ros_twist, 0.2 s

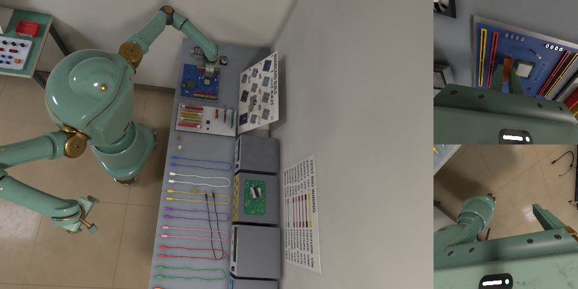R 300 -457 276, 0 0 -100, 0 -100 0, 110. L 416 518 55, 0 0 -100, 34 -94 0, 13. Base. Camera 647 -355 1371, 0 34 -94, 91 40 14

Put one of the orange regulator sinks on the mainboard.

right_twist: {linear: {x: 0.000, y: 0.000, z: 0.000}, angular: {x: 0.00, y: 0.00, z: 0.00}}
right_gripper: {position: 0.110}
left_twist: {linear: {x: -0.002, y: -0.001, z: -0.014}, angular: {x: 0.00, y: 0.00, z: 0.00}}
left_gripper: {position: 0.009}
cmd_vel: {linear: {x: 0.000, y: 0.000}, angular: {z: 0.00}}
